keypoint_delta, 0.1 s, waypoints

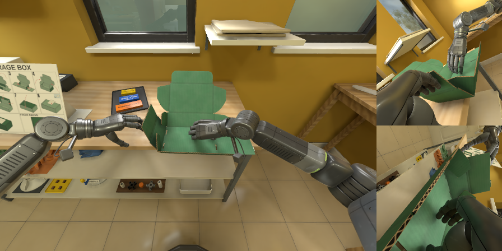R 63 456 405, -3 81 58, -100 -2 -3, 51, tips 15 14 124, 21 80 125, 4 80 125, -12 80 122, -28 82 109. L -200 394 348, 46 85 24, -76 52 -39, 78, tips 15 1 125, 21 -92 126, 4 -94 125, -12 -95 122, -28 -95 107. Base. Head 0 35. Camera 1275, 0 69 72, 100 0 0

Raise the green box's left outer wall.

R498509501510500498501503497t500500500i503498500m500500500r500500500l500500500 L529487517483504488504511475t501501500i500498500m500501500r500500500l500500500 B500500500 E497500
